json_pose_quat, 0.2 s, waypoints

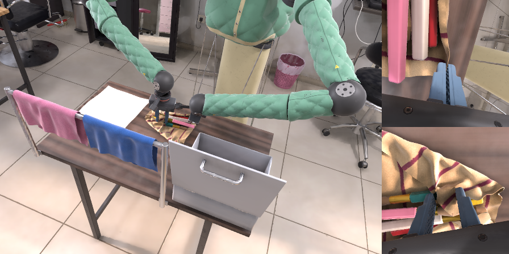R 613 -14 791, 0 0 -100, 47 -88 0, 30. L 488 85 795, -48 -35 -80, -79 -23 57, 2. Camera 1330 587 1653, -62 -38 -69, -60 80 10
{"right": {"position": [0.613, -0.014, 0.791], "rotation": [0.001, 0.970, 0.244, 0.001], "gripper": 0.030}, "left": {"position": [0.488, 0.085, 0.795], "rotation": [0.297, 0.779, -0.543, -0.100], "gripper": 0.002}}

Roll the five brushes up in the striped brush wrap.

{"right": {"gripper": 0.027}, "left": {"gripper": 0.004}}
